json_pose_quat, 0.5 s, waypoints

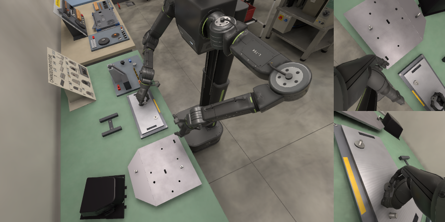R 445 32 905, 0 0 -100, 86 51 0, 12, tips 14 21 90, 15 56 91, 5 37 60, -8 34 54, -18 33 49. L 351 331 1021, 23 -84 -48, -17 -52 83, 81, tips 13 11 103, 17 -89 104, 3 -90 105, -11 -90 102, -24 -88 86. Base. Camera 469 699 1701, -13 -56 -82, -92 38 -11
{"right": {"position": [0.445, 0.032, 0.905], "rotation": [0.000, 0.497, 0.867, -0.001], "gripper": 0.012, "thumb": [0.014, 0.021, 0.090], "index": [0.015, 0.056, 0.091], "middle": [0.005, 0.037, 0.060], "ring": [-0.008, 0.034, 0.054], "little": [-0.018, 0.033, 0.049]}, "left": {"position": [0.351, 0.331, 1.021], "rotation": [0.487, 0.861, -0.015, 0.144], "gripper": 0.081, "thumb": [0.013, 0.011, 0.103], "index": [0.017, -0.089, 0.104], "middle": [0.003, -0.090, 0.105], "ring": [-0.011, -0.090, 0.102], "little": [-0.024, -0.088, 0.086]}, "base": [0.000, 0.000, 0.000]}

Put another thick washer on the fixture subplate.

{"right": {"position": [0.445, 0.031, 0.918], "rotation": [0.003, 0.498, 0.867, 0.001], "gripper": 0.000, "thumb": [0.014, 0.025, 0.089], "index": [0.015, 0.051, 0.090], "middle": [0.005, 0.037, 0.056], "ring": [-0.008, 0.034, 0.051], "little": [-0.018, 0.033, 0.047]}, "left": {"thumb": [0.013, 0.010, 0.103], "middle": [0.004, -0.089, 0.105], "ring": [-0.010, -0.089, 0.103]}}
